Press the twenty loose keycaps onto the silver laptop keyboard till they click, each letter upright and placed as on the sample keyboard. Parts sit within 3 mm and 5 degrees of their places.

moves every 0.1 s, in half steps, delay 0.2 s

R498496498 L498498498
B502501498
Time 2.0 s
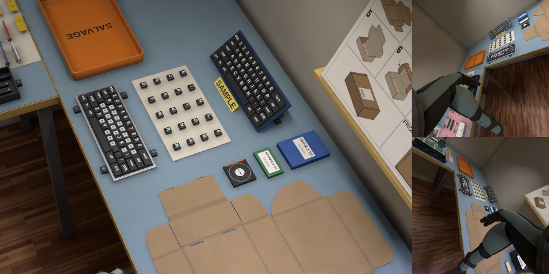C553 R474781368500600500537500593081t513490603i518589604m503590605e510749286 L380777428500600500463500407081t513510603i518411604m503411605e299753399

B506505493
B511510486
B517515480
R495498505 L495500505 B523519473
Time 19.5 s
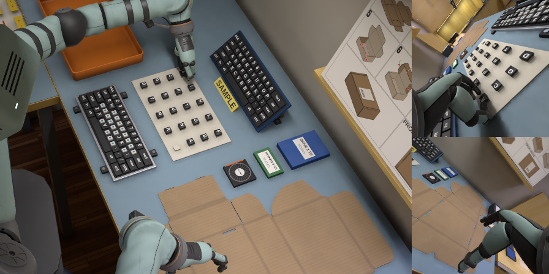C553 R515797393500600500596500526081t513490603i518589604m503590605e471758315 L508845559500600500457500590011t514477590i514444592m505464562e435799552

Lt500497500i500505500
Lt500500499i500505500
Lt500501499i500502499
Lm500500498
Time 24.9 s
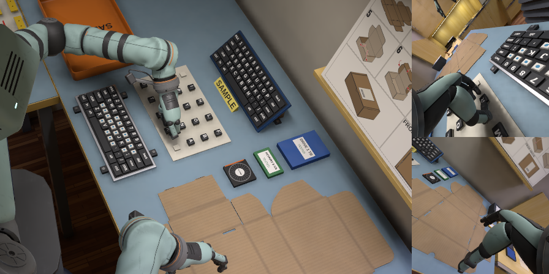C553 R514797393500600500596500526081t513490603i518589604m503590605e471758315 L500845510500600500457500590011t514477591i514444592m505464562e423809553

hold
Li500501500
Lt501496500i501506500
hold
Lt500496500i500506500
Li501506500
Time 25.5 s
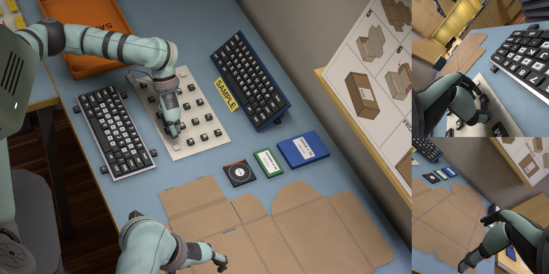C553 R515797393500600500596500526081t513490603i518589604m503590605e471758315 L500845511500600500457500590009t515476591i515446592m505464562e423809553

Lt499502499i500502499
Lt500500498i501503498m500500499
Li500501498m500500498
Lt501497499i500502499m500500497
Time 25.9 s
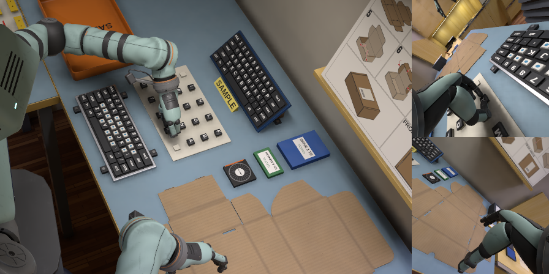C553 R514797393500600500596500526081t513490603i518589604m503590605e471758315 L500845511500600500457500590006t514476591i515450592m505464562e423809553

hold
L498494500m500500498
L496486499m500500498
L492474501
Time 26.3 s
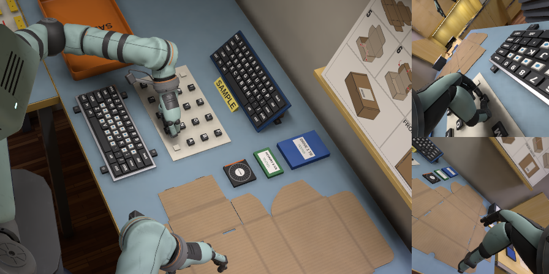C553 R515797393500600500596500526081t513490603i518589604m503590605e471758315 L500845511500600500457500590006t515475590i515450592m505464559e423809553

L468468507
L436470515
L417480520
L411492521
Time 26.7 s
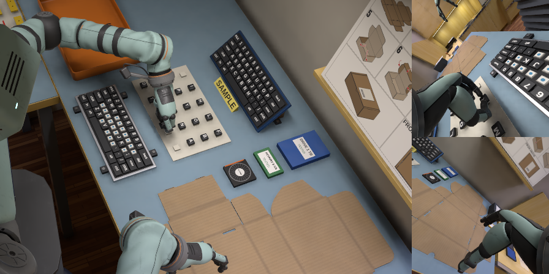C553 R515797393499600500596501526081t513490603i518589604m503590605e471758315 L495840512501600500457500590006t515475591i515450592m505464557e420806555

L413500521
L413504521e417484512
L428512516e430492504
L454518510
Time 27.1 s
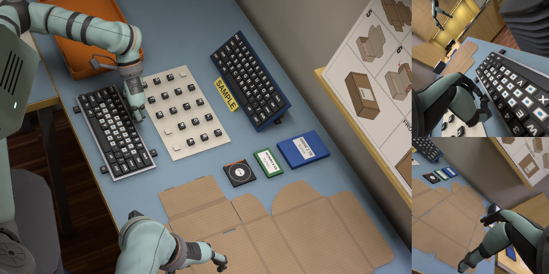C553 R514797393500600500596500526081t513490603i518589604m503590605e471758315 L476838516501600500457500590006t515475591i515450592m505464557e402801561

L477520506
L491518503
L496512499
hold
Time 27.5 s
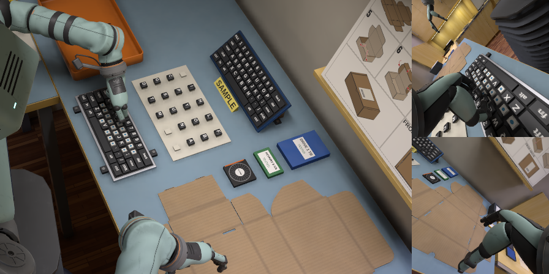C553 R514797393500600500596500526081t513490603i518589604m503590605e471758315 L467843518501600500457500590006t515475591i515450592m505464557e390800561

L498500500i501504498
hold
hold
Lt500499500i500502500
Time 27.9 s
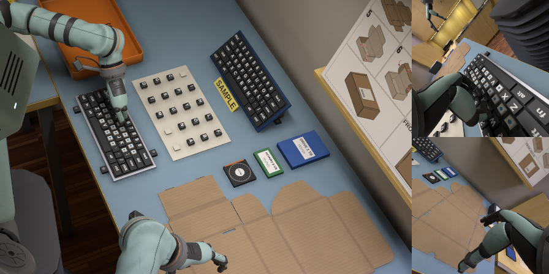C553 R514797393500600500596500526081t513490603i518589604m503590605e471758315 L467844518500600500457500590006t515475590i515450592m505464557e390801561

Lt500501500i499500500
Li500499500
Lt500502500i500498500
Lt500503501i500497500
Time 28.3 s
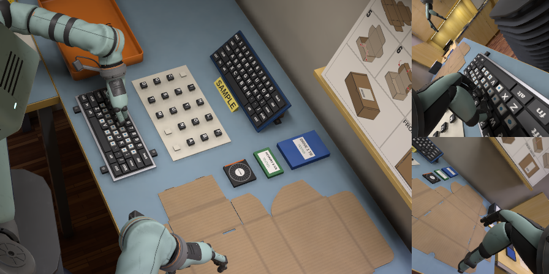C553 R514797393500600500596500526081t513490603i518589604m503590605e471758315 L467844518500600500457500590006t515475590i515450592m505464557e390801561

Lt499505501i499496500
hold
Lt500505501
L500490502t500504501
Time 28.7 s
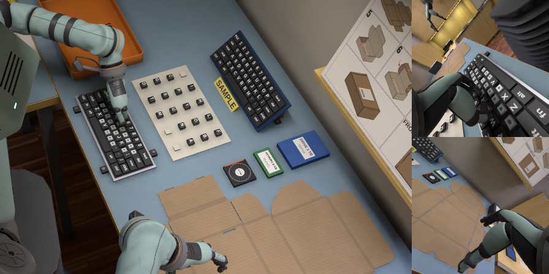C553 R514797393500600500596500526081t513490603i518589604m503590605e471758315 L467844518500600500457500590010t514477590i515446592m505464557e390801561

L503478505
L525470521t500499500i500498499m500500502
L555472544t500497500m500500503
L575484560t500496500m500500504
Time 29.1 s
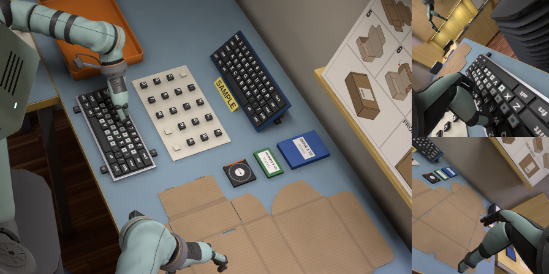C553 R514797393500600500596500526081t513490603i518589604m503590605e471758315 L469841520500600500457500590015t514481591i514445592m505464557e390800562

L578500563
L562512550
L537520529m500500501
L518522513
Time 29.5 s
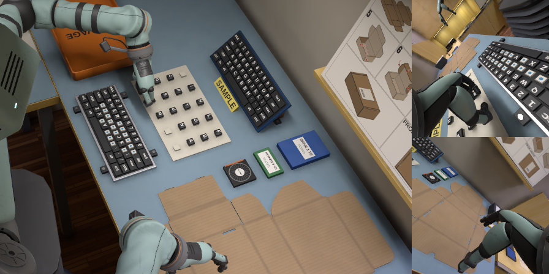C553 R515797393499600500596501526081t513490603i518589604m503590605e471758315 L485840532500600499457501590012t514478591i514443591m505464561e403800561

L503518505
L498510500
hold
hold
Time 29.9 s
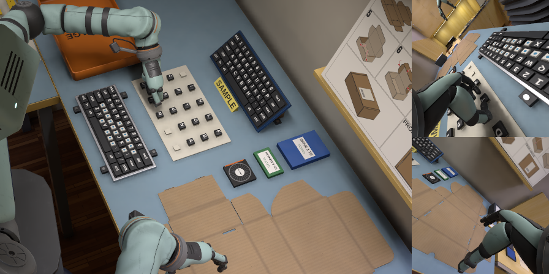C553 R514797393500600500596500526081t513490603i518589604m503590605e471758315 L488844535500600500457500590011t514477591i514443591m505464562e408803560

hold
L498498500t500496500i500505500
hold
hold
Lt500498500i500505500
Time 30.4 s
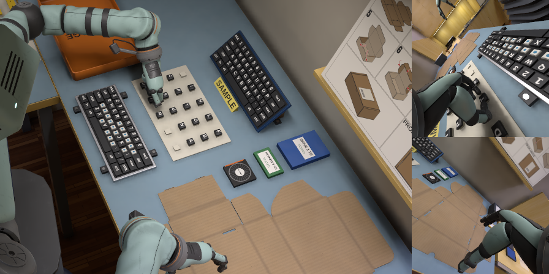C553 R514797393500600500596500526081t513490603i518589604m503590605e471758315 L488845535500600500457500590009t514476591i514445591m505464562e408803559

hold
Lt500502499i500501499
Lt500500499i500501499m500500498
Lt501499499i501502499
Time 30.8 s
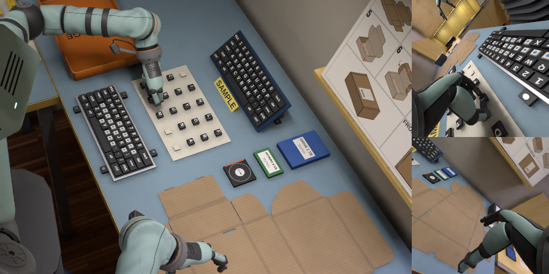C553 R514797393500600500596500526081t513490603i518589604m503590605e471758315 L488845535500600500457500590006t514474591i515449592m505464562e408803559

Lm500500497
hold
L498496498t500498499i500502499m500500498
hold
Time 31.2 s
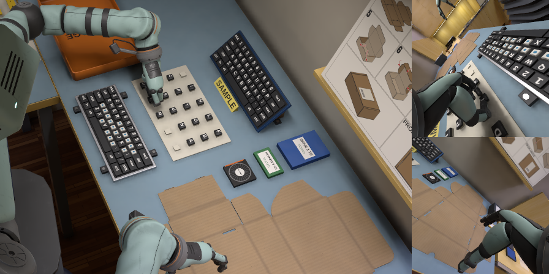C553 R515797393500600500596500526081t513490603i518589604m503590605e471758315 L488845535500600500457500590006t515475590i516449591m505464560e408803559

L496486497m500499499
L495472495
L474468473
L445470441
